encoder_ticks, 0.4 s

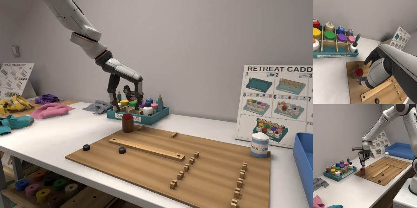R joints 12 19 117 -67 26 80, 626 -174 110, 0 0 -100, 71 -71 0, 35, tips 22 27 176, 21 106 178, 9 62 105, -14 57 93, -30 56 84. Torso joints 511. Base. Camera -17 -573 298, 89 38 -23, 39 -92 -1
2183,2269,3379,1285,2339,2956,35,22,27,176,21,106,178,9,62,105,-14,57,93,-30,56,84,511,0,0,2048

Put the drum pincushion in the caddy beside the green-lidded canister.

2182,2310,3385,1179,2316,3083,33,22,30,176,21,103,178,9,62,105,-14,57,94,-30,56,84,511,0,0,2048
